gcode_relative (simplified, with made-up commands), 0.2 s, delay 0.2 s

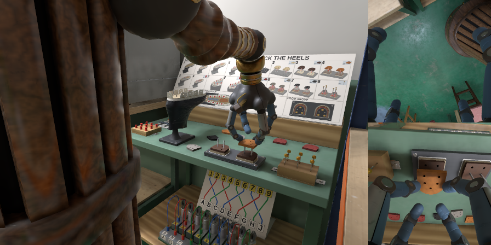R 416 -335 94, 24 -10 -96, 86 48 17, 48, tips 0 -37 179, 41 6 179, 0 31 177, -31 0 177. L 348 353 277, 0 0 -100, 0 -100 0, 195, tips 0 110 179, 110 0 179, 0 -110 179, -110 0 179. Base. Camera -295 -320 321, 92 29 -27, 30 -96 0

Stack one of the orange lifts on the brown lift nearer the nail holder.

T1 G91 G1 X0.0 Y0.0 Z-5.4 A0.0 B0.0 C0.0 S32.6
